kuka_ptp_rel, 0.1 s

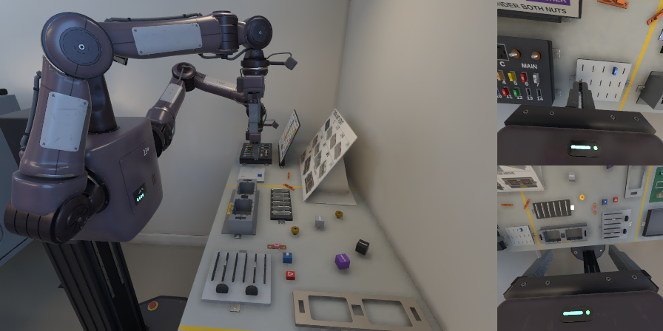R joints 166 -13 -139 70 -22 91 -159, 437 79 355, 0 0 -100, 0 -100 0, 110. L joints -10 125 -3 99 -69 32 108, 410 498 79, 0 -1 -100, 0 -100 1, 4. Torso joints 624. Base. Camera 481 -571 536, -9 90 -43, 100 9 -2

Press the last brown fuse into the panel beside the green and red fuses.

R: PTP_REL {A1 0.02, A2 0.10, A3 0.02, A4 0.20, A5 -0.02, A6 -0.14, A7 -0.02}
L: PTP_REL {A1 1.28, A2 0.08, A3 -3.44, A4 -2.10, A5 0.59, A6 0.77, A7 -3.27}
L: GRIP(0.4)
